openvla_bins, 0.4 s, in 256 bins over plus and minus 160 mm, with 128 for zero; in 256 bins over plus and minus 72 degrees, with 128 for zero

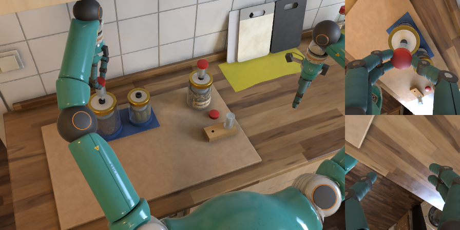R 416 -74 1137, -2 64 77, 47 -67 57, 93, tips 0 -56 146, 12 54 146, -12 55 146. L -226 -109 1075, -3 68 73, 31 -69 65, 28, tips 0 22 144, 12 -23 146, -12 -22 146. Base. Camera 1021, 2 -64 -77

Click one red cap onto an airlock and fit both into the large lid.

128 128 128 128 128 128 188 128 128 128 128 128 128 128 128 128 126 133 136 128 128 128 26 128 128 128 128 128 128 128 128 128 128 128 128
